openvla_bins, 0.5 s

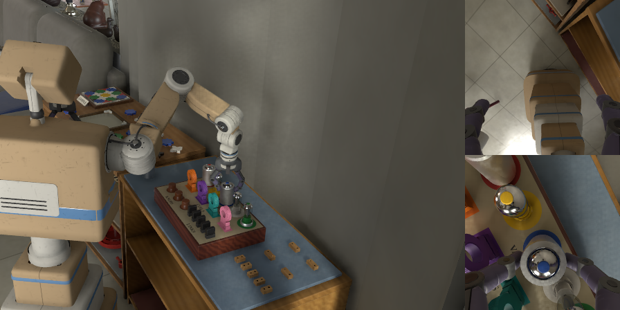R -19 119 1838, -5 77 63, 100 6 0, 43, tips 0 -29 145, 0 30 146. L -611 -75 1865, -6 89 46, 100 8 -2, 126, tips 0 75 146, 0 -74 147. Base. Camera 1079, 6 -89 -46

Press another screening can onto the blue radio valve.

128 138 134 128 128 128 55 128 128 128 128 128 128 128 128 128 128 128 128 255 128 128 128 128 128 128 128 128 128
